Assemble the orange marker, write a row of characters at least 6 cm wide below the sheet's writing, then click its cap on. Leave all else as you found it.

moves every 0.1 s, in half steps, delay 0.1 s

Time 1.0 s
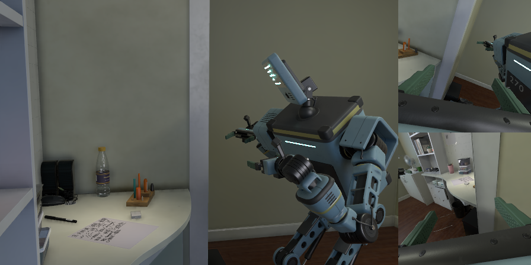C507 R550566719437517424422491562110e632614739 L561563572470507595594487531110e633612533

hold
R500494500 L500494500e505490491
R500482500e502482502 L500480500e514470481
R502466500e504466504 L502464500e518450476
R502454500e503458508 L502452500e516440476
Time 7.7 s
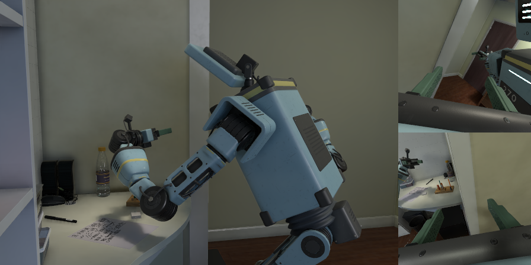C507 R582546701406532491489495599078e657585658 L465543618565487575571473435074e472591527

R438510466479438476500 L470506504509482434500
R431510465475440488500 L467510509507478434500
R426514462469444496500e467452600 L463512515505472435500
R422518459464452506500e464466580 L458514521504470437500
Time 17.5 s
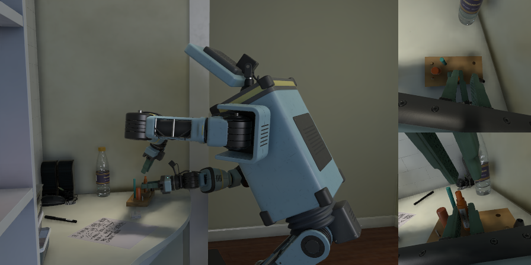C507 R439608641401510496496499600015e561604678 L442591643458590513521495598023e452532560

L514514535503410467500
L513522538509410471500
L511526538514410474500
L511530538517410475500e521528531
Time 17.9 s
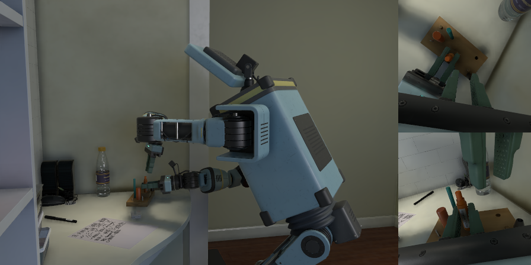C507 R439608641401510496496499600015e561604678 L446594651482598494453497588023e459537577

L509536531515418482500e515528518
L505542521509432489500e512526511
L503542509504454494500
L499532504504474499500
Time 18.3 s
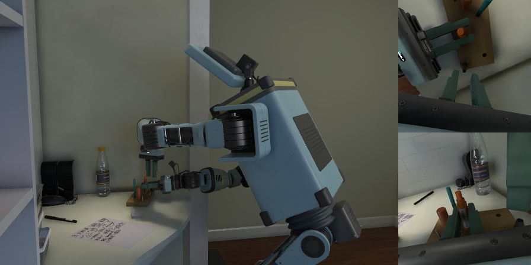C507 R439608641401510496496499600015e561604679 L448602657500600499410500544023e462543582

L498520501
L498506501500498500500
hold
L502500499
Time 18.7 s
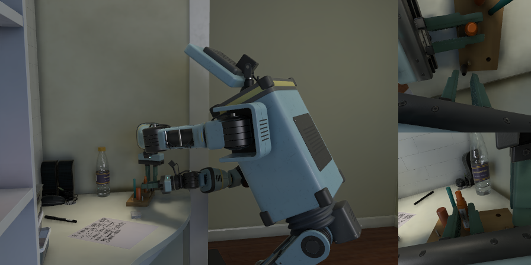C507 R439608641401510496496499600015e561604679 L448606658500600500406500533023e463546582

hold
hold
L501512502
L501522502
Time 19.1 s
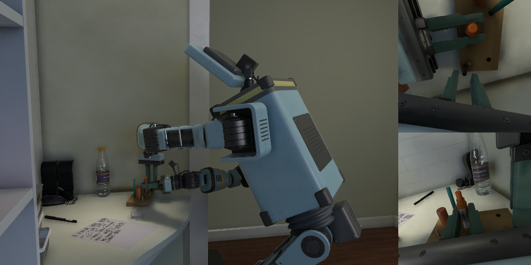C507 R439608641401510496496499600015e561604679 L448606658500600500406500533023e463546582

L501530502
L500532500501500502500
L500526500
L500518500
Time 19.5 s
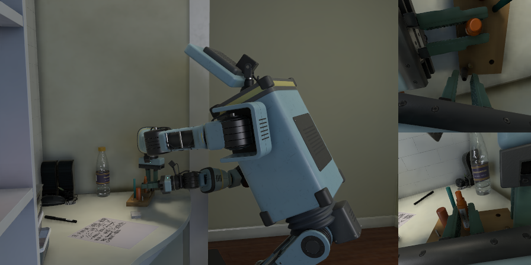C507 R439608641401510496496499600015e561604679 L448612658500600500406500533023e464549583

hold
L500502500
L500500500500500500477
hold
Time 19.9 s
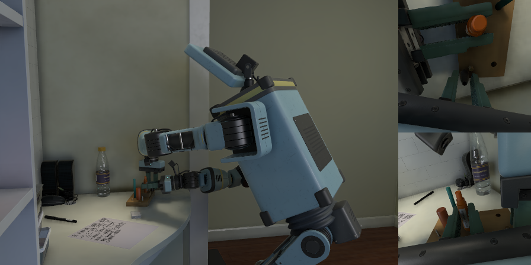C507 R439608641401510496496499600015e561604679 L448615658500600500406500533023e465550583

hold
hold
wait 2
L500482500
L499462498
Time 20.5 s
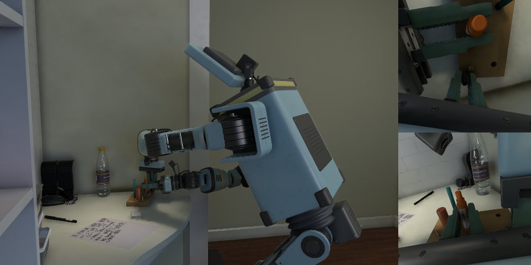C507 R439608641401510496496499600015e561604679 L448615658500600500406500533014e465550583

L497442492
L497430486
L493416475e476454472
L491416463e472452461
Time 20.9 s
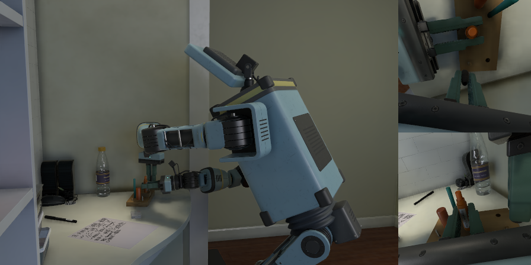C507 R439608641401510496496499600015e561604679 L447603657500600500406499533014e462545580

L485438444
L483466432
L485488439
L489502455
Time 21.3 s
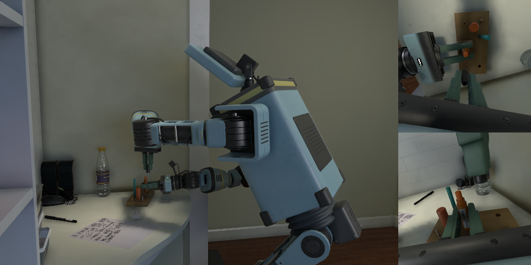C507 R439608641401510496496499600015e561604679 L445589645500600500406499533014e455538568

L495512474
L498514488
L499510496
hold
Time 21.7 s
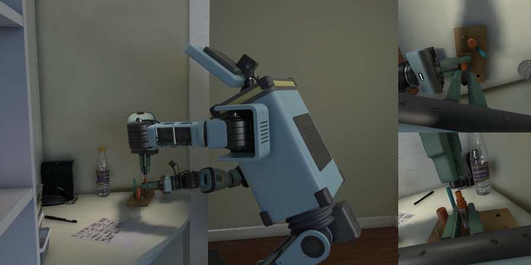C507 R439608641401510496496499600015e561604679 L443591638500600500406500533014e452539562

hold
hold
L501508502
L503514501499500498500
L503516501
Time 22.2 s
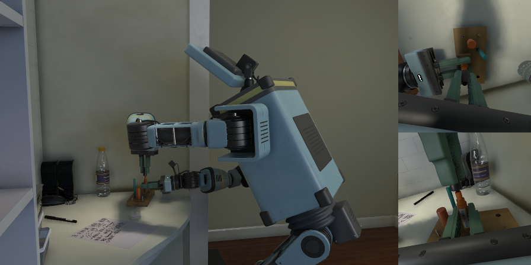C507 R439608641401510496496499600015e561604679 L443592638500600500406500533014e452540562

L501514502
L500512500
L500510500
L500510500
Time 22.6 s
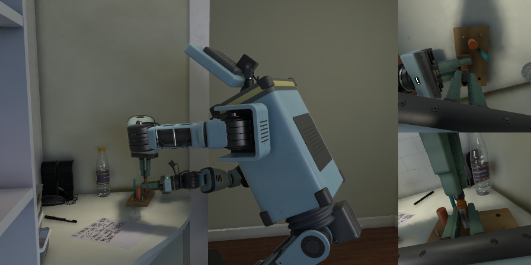C507 R439608641401510496496499600015e561604679 L443595639501600500406501533014e453542562

L500510500
L500508500
hold
hold
L500508500500528500500
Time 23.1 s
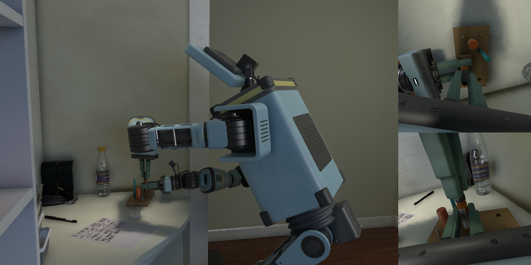C507 R439608641401510496496499600015e561604678 L443596639500600500406500533014e453542562

L500508500500558500500e499496498
L500508500502582499500e498494501
L500508500502600499500e499498498
L500508500500610500500
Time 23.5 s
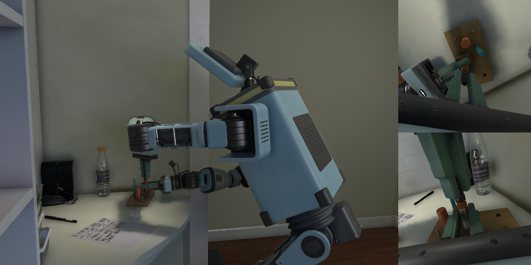C507 R439608641401510496496499600015e561604679 L443596639500600500425500566014e453541562

L500508500500610500500
L500508500502610499500
L500508500502610499500e498496501
L500508500502610499500e498494501
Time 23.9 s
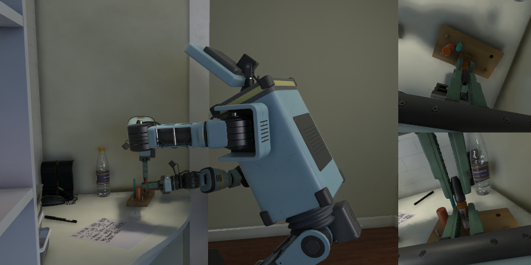C507 R439608641401510496496499600015e561604678 L443596639500600500497500600014e453541562

R500500500501500502500 L500506500500610500500e500498500
L500506500500610500500
L498506501502608499500
L498506501501592497500
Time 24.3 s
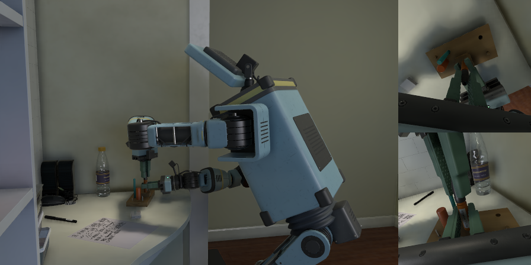C507 R439608641401510496496499600015e561604678 L443596639500600500572500570014e452540562

L501506502499570498500e501498502
L501506502500540500500
hold
hold
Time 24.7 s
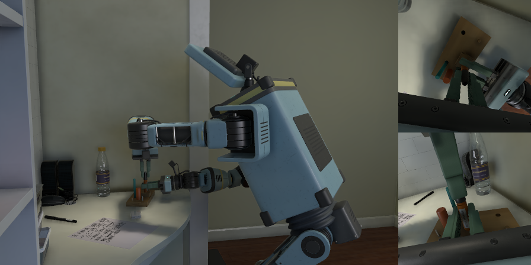C507 R439608641401510497496499600015e561604678 L443596639500600500597500525014e452539562

L500506500501500497510
L501506502501500497509
L499502503500500500500
hold
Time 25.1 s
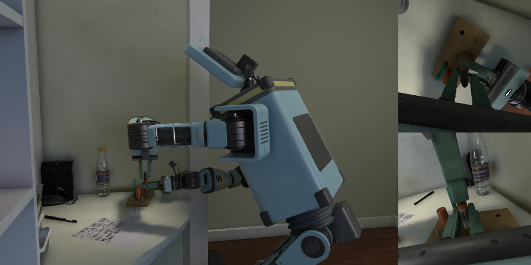C507 R439608641401510496496498600015e561604678 L443597639501600500597499524023e452540562

L500500500500496500500
L499500498500472500500
L499500498500440500500
L500500500500412500500e500500500
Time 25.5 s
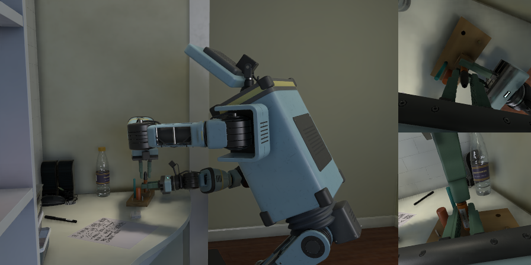C507 R439608641401510496496498600015e561604678 L443597639500600500595500532023e452540562

L500500500500394500500
L500500500498384501500
L502502499497384499500e501500502
L502500499500384500500
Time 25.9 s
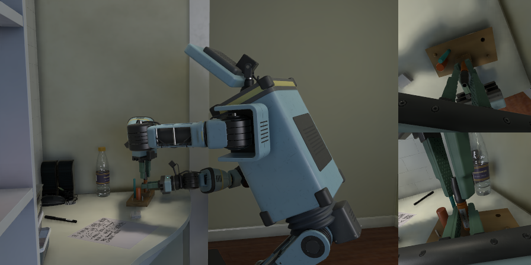C507 R439608641401510496496498600015e561604678 L443597639500600500546500589023e453541562

L500500500500384500500
L500500500500382500500
L500500500497382499500e501500504
L500500500497384499500
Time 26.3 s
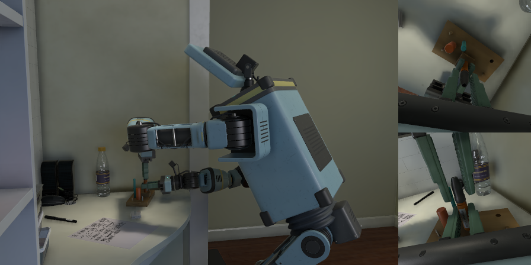C507 R439608641401510496496498600015e561604678 L443597639500600500460500592023e453542562

L500500500500384500500
L500500500500382500500e500502500
L498500501498382501500
L500500500498384501500
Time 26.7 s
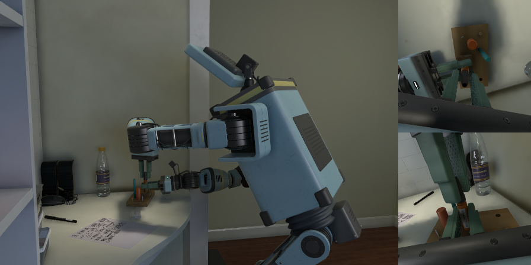C507 R439608641401510496496498600015e561604678 L443597639501600500404501527023e453542562

L500502500500384500500e500506500
L500500500500384500500
L500500500500382500500
L500500500499384498500e500504500
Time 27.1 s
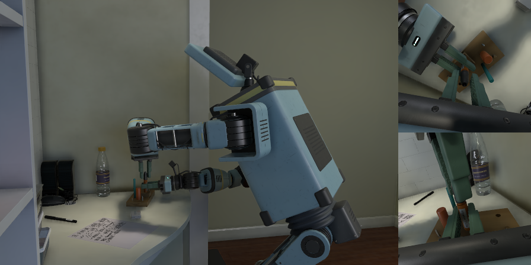C507 R439608641401510496496498600015e561604678 L443597639500600500418500443023e453543562

L500500500500382500500
L500500500498382501500
L500500500500384500500e501504502
L500500500500384500500
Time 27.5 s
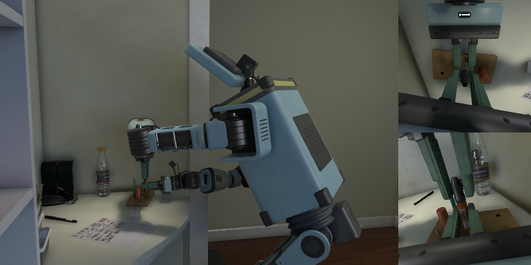C507 R439608641401510496496498600015e561604678 L443597639500600500493500400023e453545562

L500500500500382500500
L500502500499382498500e501506502
L500500500500388500500
L500500500498404501500
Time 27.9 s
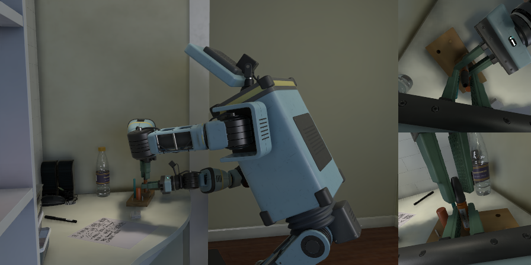C507 R439608641401510497496498600015e561604678 L443597639501600500573500432023e453546562

L500500500500424500477
L500500500500458500500
hold
L500500500500498500500
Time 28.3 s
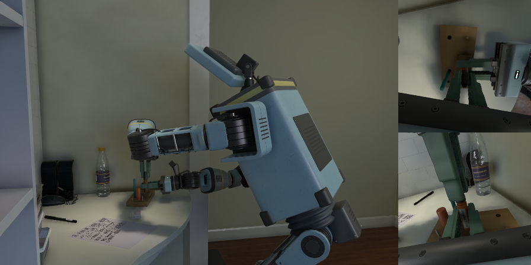C507 R439608641401510496496498600015e561604678 L443597639500600500598500481014e454548562

L500500500500504500500
L500500500500530500500
L500500500500560500500e498490501
L500500500500588500500
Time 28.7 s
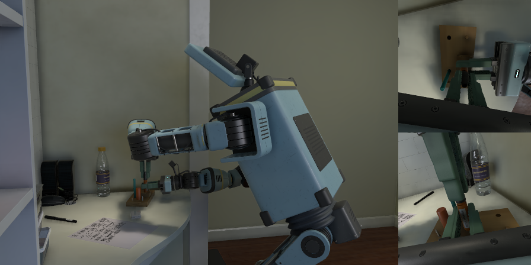C507 R439608641401510496496498600015e561604678 L443597639501600500596500473013e454548562

L499500498500608500500
L497500499500616500500e497490499
L498500501500616500500
L498500501500616500500
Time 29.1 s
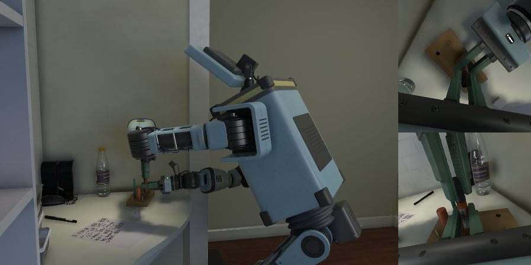C507 R439608641401510497496498600015e561604678 L443597639501600500551500414013e453546562

L500500500502616499500e499490496
R502500499 L500500500502616499500
L500500500502616499500
L499500503502618499500
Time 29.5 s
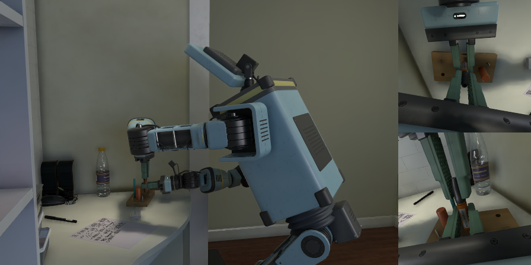C507 R439608641401510497496498600015e561604678 L443597639500600500466500406013e453544562

L499500503502616499500e498492501
L501500502502616499500
L501500502502618499500
L501500502501618497500e501494502
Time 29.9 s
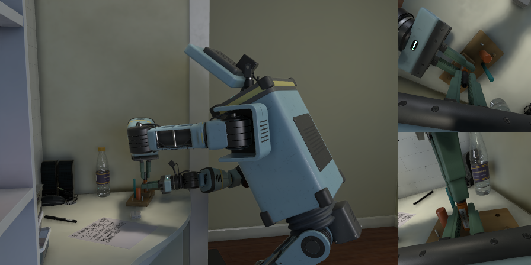C507 R439608641401510497497498600015e561604679 L443597639500600500406500467013e453543562

L501500502499616498500
L501500502502616499500
L501500502501618497500e500494500
L500500500499618498500
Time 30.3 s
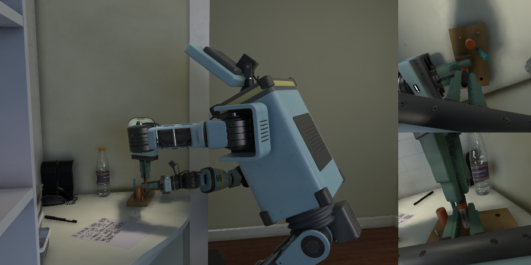C507 R439608641401510497497499600015e561604678 L443597639500600500415500553013e453542562

L503500501500616500500
L503500501502618499500
L502500499499616498500e499494498
L500500500499616498500
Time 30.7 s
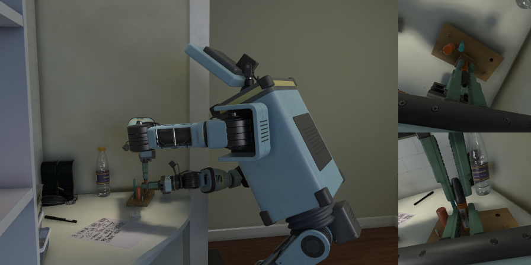C507 R439608641401510497496499600015e561604678 L443597639500600500488500599013e453542562

L501500502499618498500
L500500500499616498500e501494502
L502500499500612500500
L502500499500598500500
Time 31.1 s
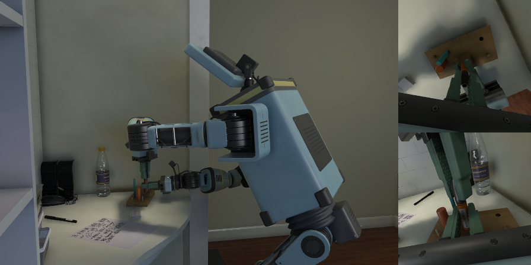C507 R439608641401510496496499600015e561604678 L443597639500600500569500572013e453540562

L500500500499576498500
L500500500499542498500
hold
hold
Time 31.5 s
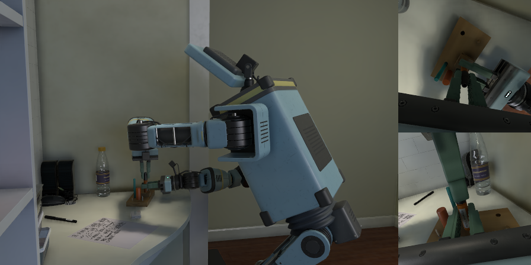C507 R439608641401510496496499600015e561604678 L443598639500600500597500524013e453540562

L500500500500500500510
hold
hold
hold
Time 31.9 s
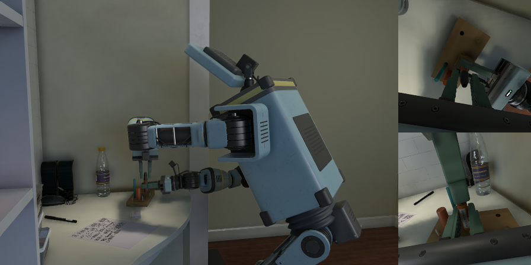C507 R439608641401510496496498600015e561604678 L443598639500600500597500523023e452541562

L500500500500494500500
L500500500500470500500
L499500498499442498500e499496498
L499500498499414498500
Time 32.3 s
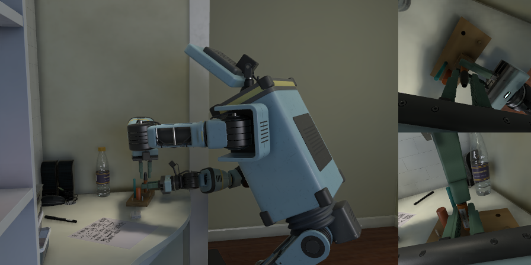C507 R439608641401510496496498600015e561604678 L443597639500600500594500533023e453541562

L500500500498392501500
L500500500498384501500e501500502
L500500500500384500500
L500500500500384500500
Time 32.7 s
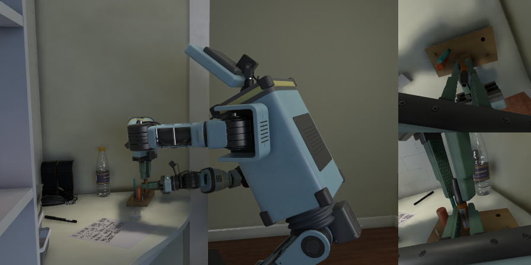C507 R439608641401510497496498600015e561604678 L443598639501600500546500589023e453541562

L500502500498382501500e501502502
L500500500498384501500
L500498500500384500500
L500500500499382498500e501502502
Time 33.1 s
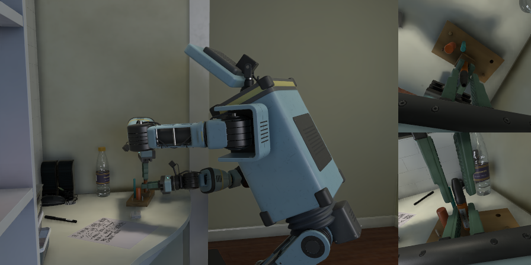C507 R439608641401510496496498600015e561604678 L443597639500600500461500592023e453541562

L500500500499382498500
L500500500498384501500
L500500500498384501500e501504502
L500500500500384500500
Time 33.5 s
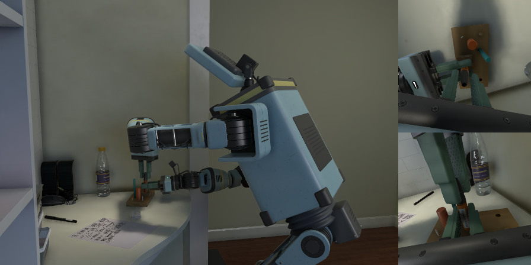C507 R439608641401510496496498600015e561604678 L443597639501600500404501527023e453543562

L500500500500384500500
L500502500500384500500e500502500
L500500500500382500500
L500498500499382498500
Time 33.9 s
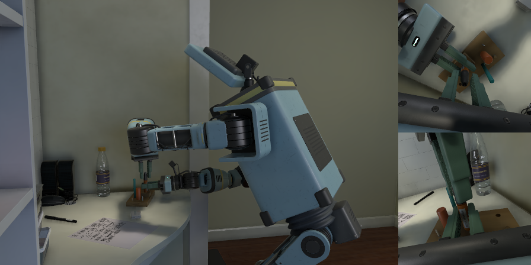C507 R439608641401510496496498600015e561604678 L443598639500600500418500443023e453543562

L500500500497384499500e503506501
L500500500498384501500
L500500500500382500500
L500502500500384500500e500504500
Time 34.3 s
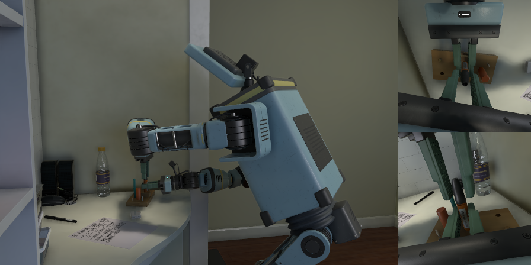C507 R439608641401510496496498600015e561604678 L443597639500600500493500400023e453545562

L500502500498384501500
L500498500500382500500
L500500500500386500500e501506502
L500500500500404500500
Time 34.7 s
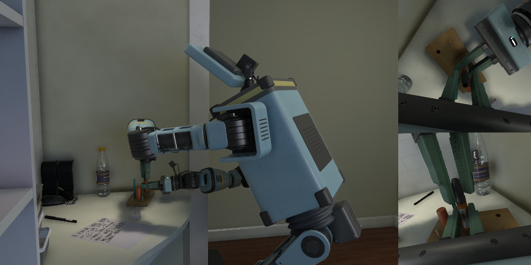C507 R439608641401510496496498600015e561604678 L443597639501600500573500432023e453547562

L500500500500426500476
L500500500500458500500
L500500500500486500500
hold
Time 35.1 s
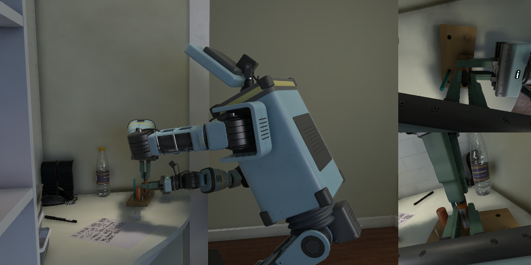C507 R439608641401510497496498600015e561604678 L443597639501600500598500481014e453548562

L500500500500506500500
L500500500500530500500
L500500500500560500500
L500500500500588500500e498488501
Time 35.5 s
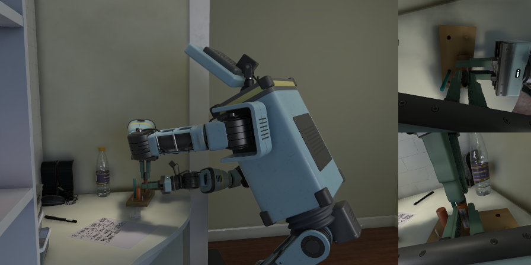C507 R439608641401510497496498600015e561604678 L443597639501600500596499472014e453548562

L500500500500606500500
L500500500502614499500
L500500500502616499500e497492499
L500500500502616499500
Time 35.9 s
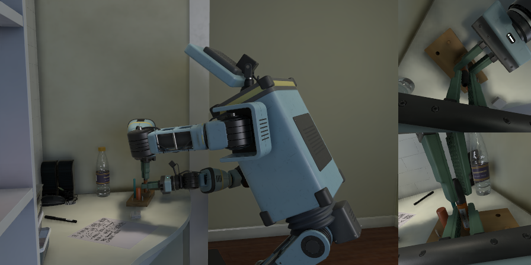C507 R439608641401510497496498600015e561604678 L443597639501600500551500414014e453546562

L501500502502618499500
L501500502502618499500e499492498
L501500502502618499500
L500500500502618499500
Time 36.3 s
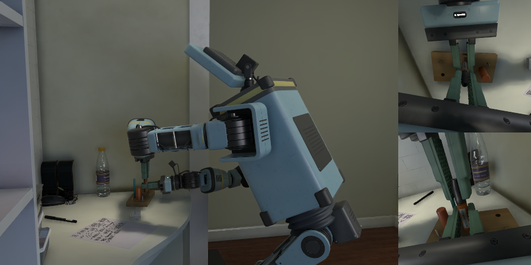C507 R439608641401510497496498600015e561604678 L443598639500600500466500406014e453544562

L500500500502616499500e498494501
L500500500501616497500
L500500500499616498500
L501500502500618500500e500494500
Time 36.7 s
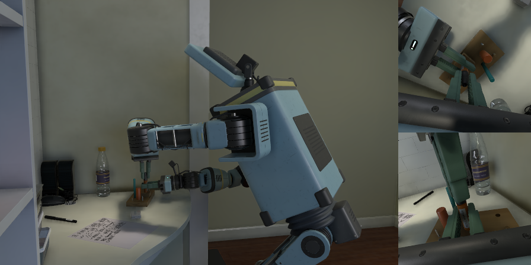C507 R439608641401510497496498600015e561604679 L443598639500600500405500467014e453543562

L501500502502618499500
L500500500501616497500
L500500500501616497500e499494498
L500500500499616498500
